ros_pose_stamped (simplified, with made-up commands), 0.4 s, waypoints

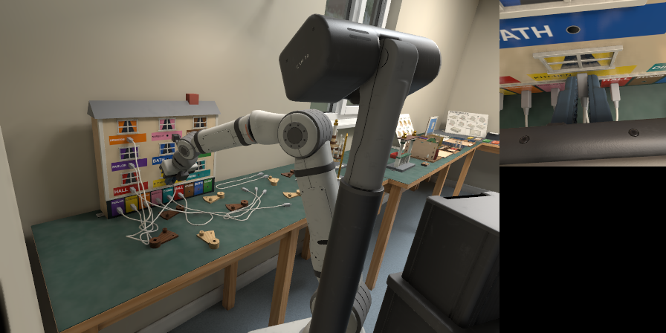R 607 356 861, 61 27 -75, 41 -91 1, 11. Base. Camera -331 391 1246, 89 -32 -32, -31 -95 9
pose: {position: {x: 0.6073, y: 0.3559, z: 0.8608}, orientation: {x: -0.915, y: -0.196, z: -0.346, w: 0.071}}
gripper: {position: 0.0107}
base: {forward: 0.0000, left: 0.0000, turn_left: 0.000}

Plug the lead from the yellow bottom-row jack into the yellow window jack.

pose: {position: {x: 0.6072, y: 0.3567, z: 0.8615}, orientation: {x: -0.911, y: -0.199, z: -0.354, w: 0.077}}
gripper: {position: 0.0237}
base: {forward: 0.0002, left: 0.0000, turn_left: 0.000}
